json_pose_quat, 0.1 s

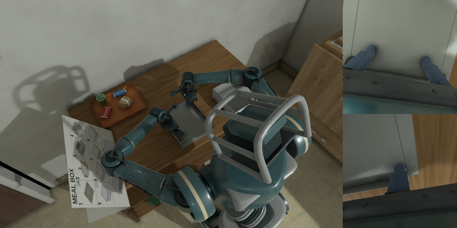R 532 -76 20, 0 0 -100, 100 2 0, 0. L 447 55 15, 1 -42 -91, -100 -1 0, 100. Base. Camera -115 317 1075, 51 -22 -83, -50 -86 -8
{"right": {"position": [0.532, -0.076, 0.020], "rotation": [0.001, 0.701, 0.713, 0.002], "gripper": 0.000}, "left": {"position": [0.447, 0.055, 0.015], "rotation": [0.152, 0.696, -0.685, 0.153], "gripper": 0.100}, "base": [0.000, 0.000, 0.000]}

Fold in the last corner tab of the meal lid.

{"right": {"position": [0.528, -0.077, 0.039], "rotation": [0.002, 0.702, 0.713, 0.003]}, "left": {"position": [0.446, 0.056, 0.008], "rotation": [0.153, 0.696, -0.685, 0.149]}}
